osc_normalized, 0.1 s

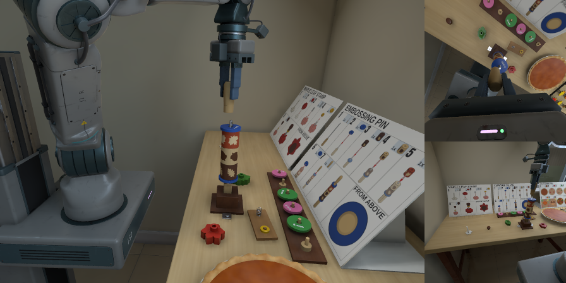R 411 45 314, 0 0 -100, 58 -81 0, 28. Camera 375 -569 409, 0 94 -34, 100 1 3

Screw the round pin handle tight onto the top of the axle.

[0.008, -0.021, -0.023, 0.000, 0.000, 0.000, 0.70]
